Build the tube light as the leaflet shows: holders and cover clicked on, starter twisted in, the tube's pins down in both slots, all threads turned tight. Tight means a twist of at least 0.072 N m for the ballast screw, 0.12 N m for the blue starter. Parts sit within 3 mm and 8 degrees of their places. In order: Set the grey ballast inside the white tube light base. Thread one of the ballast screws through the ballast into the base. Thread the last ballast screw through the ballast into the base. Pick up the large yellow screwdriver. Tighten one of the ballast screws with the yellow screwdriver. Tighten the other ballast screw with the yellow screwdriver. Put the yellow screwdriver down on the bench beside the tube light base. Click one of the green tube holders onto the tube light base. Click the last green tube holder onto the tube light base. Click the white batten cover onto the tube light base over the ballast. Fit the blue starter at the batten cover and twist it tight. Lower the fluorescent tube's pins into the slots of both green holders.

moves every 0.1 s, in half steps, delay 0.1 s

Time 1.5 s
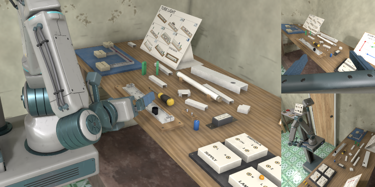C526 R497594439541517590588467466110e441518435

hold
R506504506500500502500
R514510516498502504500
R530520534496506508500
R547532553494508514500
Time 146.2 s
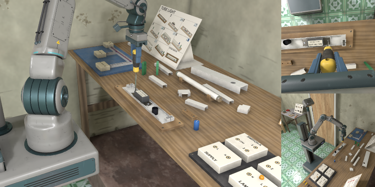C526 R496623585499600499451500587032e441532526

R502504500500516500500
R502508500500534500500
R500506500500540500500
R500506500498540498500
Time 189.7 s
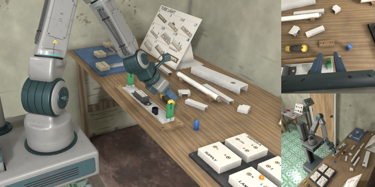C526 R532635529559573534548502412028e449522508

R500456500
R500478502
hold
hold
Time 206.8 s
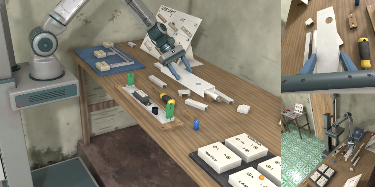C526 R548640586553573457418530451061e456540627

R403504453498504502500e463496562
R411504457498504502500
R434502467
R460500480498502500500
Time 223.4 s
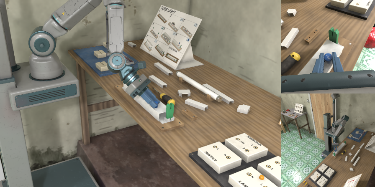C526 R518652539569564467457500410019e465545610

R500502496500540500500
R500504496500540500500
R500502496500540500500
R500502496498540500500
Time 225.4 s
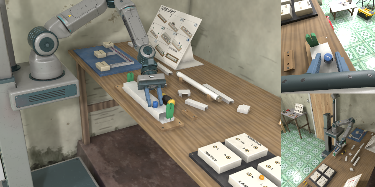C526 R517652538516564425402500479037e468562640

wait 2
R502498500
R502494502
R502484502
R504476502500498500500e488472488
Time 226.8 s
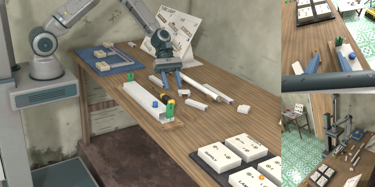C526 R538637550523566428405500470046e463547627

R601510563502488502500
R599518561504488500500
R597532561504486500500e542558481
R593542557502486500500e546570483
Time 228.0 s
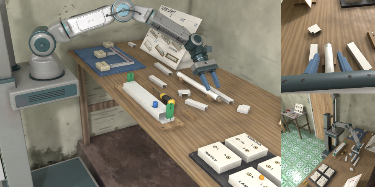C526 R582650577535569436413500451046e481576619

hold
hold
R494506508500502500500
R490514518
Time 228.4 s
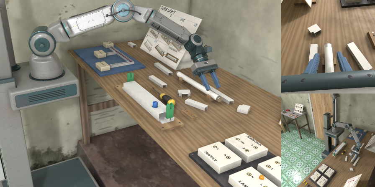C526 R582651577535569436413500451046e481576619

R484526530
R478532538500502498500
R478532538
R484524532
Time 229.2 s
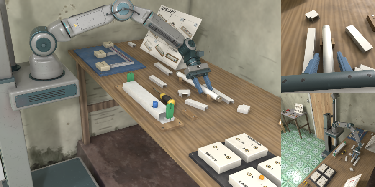C526 R577660588535568436412500453046e480577627

hold
R500500500500500500460
R500500500500500500460
R500500500500500500460
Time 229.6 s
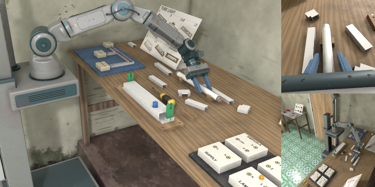C526 R576660588535568436412501453044e480577627

R500500498500500500490
R500498498500500500490
R500498500500500500490
hold
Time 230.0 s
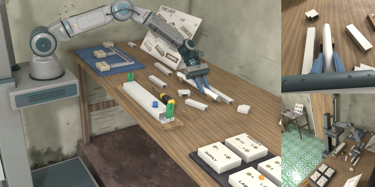C526 R576660588535568436412501453025e480577627

hold
R500500500
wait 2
R500494500
R500488500
R500478500
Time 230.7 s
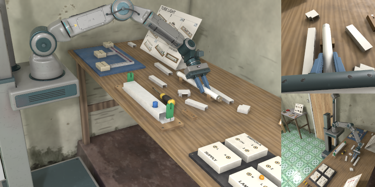C526 R576659588535568436412501453025e480576627

R496470498
R484462490
R468458480
R444458465
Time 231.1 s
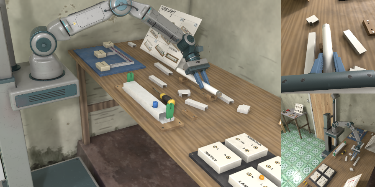C526 R574652587535568436412501452025e478571627

R423460451500500502500
R409462441
R403464439502502502500
R403466439
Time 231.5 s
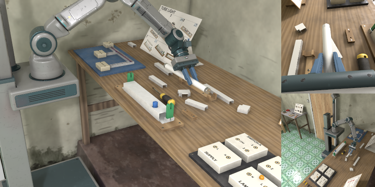C526 R557644576535569436412500452025e469554626

R405466439502500502500
R405466439
R407466439
R419476447502502502500
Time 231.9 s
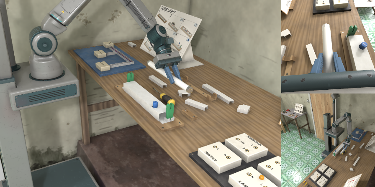C526 R537637563535570437412500452025e457540624

R436488459
R460502474
R480512488
R492514496
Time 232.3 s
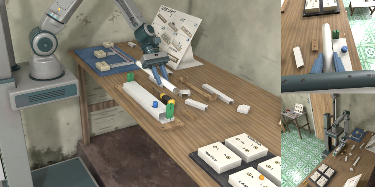C526 R525635556534570438412500452025e450533623

R498512498
hold
hold
R500500500
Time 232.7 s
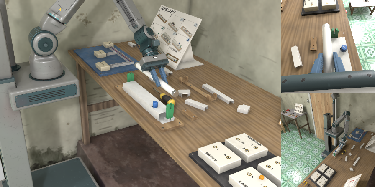C526 R524638555534570437412500453025e451535624

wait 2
R498500498
R492500498
R490502496
R490502496
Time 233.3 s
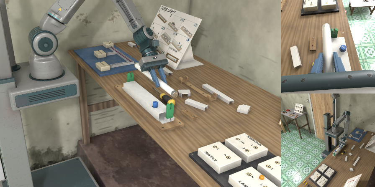C526 R523638555534570438412500453025e451535625

R490502496500500502500
R488502496
R488502496
R490502496
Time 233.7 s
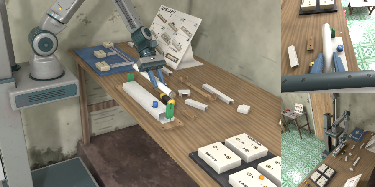C526 R521638554533571437412499453025e451534625

R490502494
R490502494502500500500
R490502496
R488502496
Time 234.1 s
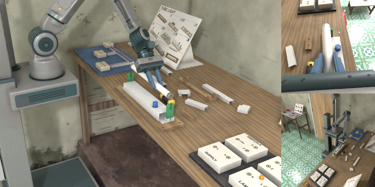C526 R519639553533571438412500452025e451534626

R490504496
R494504498
R498506498
R498508498
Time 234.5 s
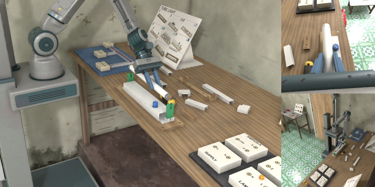C526 R517640552533571438412500452025e451535627

R500510500
R500512500
hold
R500504498
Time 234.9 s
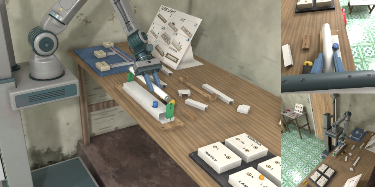C526 R517642552533571438412500453025e452537629

R502500496
hold
R502502498498498500500
hold
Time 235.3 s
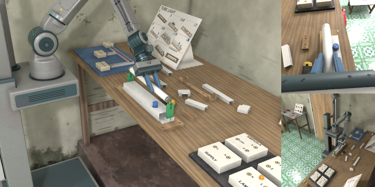C526 R518642551533571438412500452025e453538629

R500504500496500498500
R500506498
R500508502496500498500
R498508500
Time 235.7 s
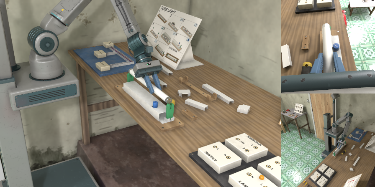C526 R518643551534569437412500452025e455542634

R498510502
R500510500
R500512500
R500512500
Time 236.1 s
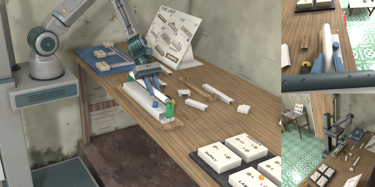C526 R518646551534569436412500452025e457546639

R500512502
R500510500
R500510500
R500506502
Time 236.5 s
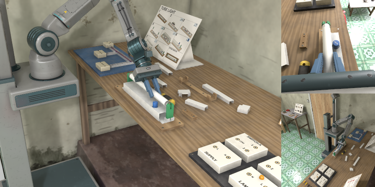C526 R517648551534569436412499452025e459551643

hold
hold
R500500500
R500502500
hold
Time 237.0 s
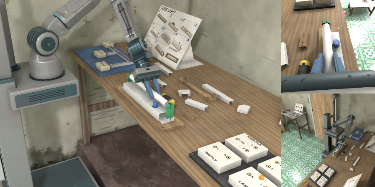C526 R517649551534569436412499452025e459552644

R500502500
R500502500
R500500500
hold
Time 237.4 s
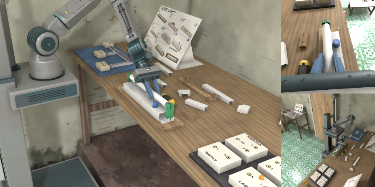C526 R518649551534569436412499452025e459553645

hold
hold
hold
hold
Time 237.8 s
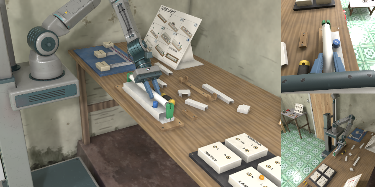C526 R517649551534569436412499452025e459553645

hold
hold
R500500500500500500515
hold
hold
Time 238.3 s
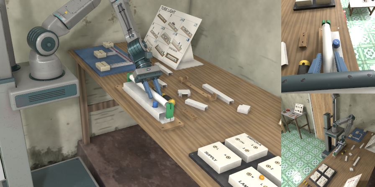C526 R517649551534569436412499452040e459553645

hold
R500496500
R500486500
R498472500
R492456502
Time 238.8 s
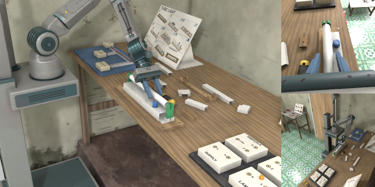C526 R518648552534569436412499452040e459551644

R482442506
R468434512
R456430515
R450430519
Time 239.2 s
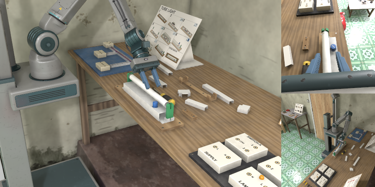C526 R514637553535568436412499452040e448535634

R454440517
R466460512
R482478508
R494490504
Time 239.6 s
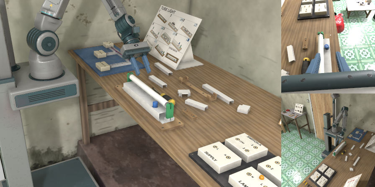C526 R504624556535569436412500452040e431522626

hold
hold
hold
hold
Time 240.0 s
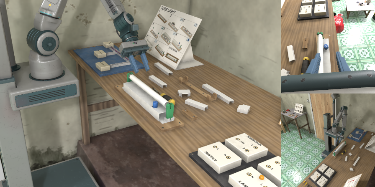C526 R503623557535569436412499452040e429521625

hold
hold
hold
hold
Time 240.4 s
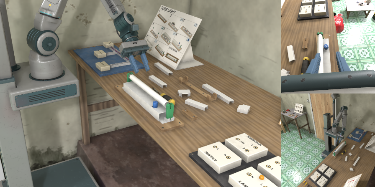C526 R503623557534569436412499452040e429521625

hold
hold
hold
hold
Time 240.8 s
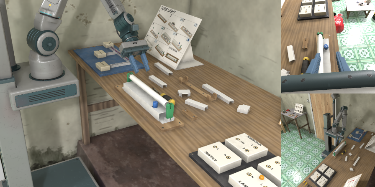C526 R503623557534569436412499452040e429521625

done
